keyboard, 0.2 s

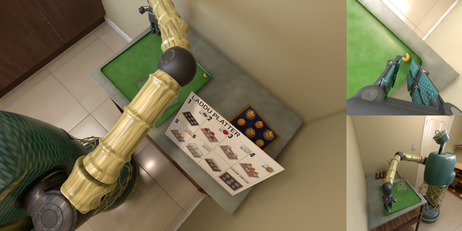R -49 878 748, 0 100 1, 36 -1 93, 25. Base. Camera 930, 4 96 28, 100 -4 0

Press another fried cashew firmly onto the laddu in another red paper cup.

> a1 f14 w1 e1
